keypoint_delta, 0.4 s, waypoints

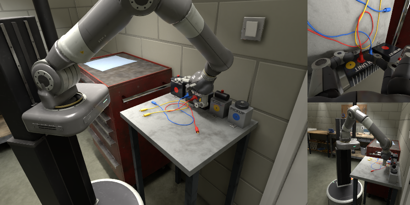R 173 437 835, -25 85 47, -40 -53 75, 24, tips 0 -25 158, 30 124 158, 0 22 160, -30 123 159. Base. Camera 1356, -2 47 88, 100 5 0

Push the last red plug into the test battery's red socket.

R464492455544507487577520493t500499500i500500500m500500500r500502498
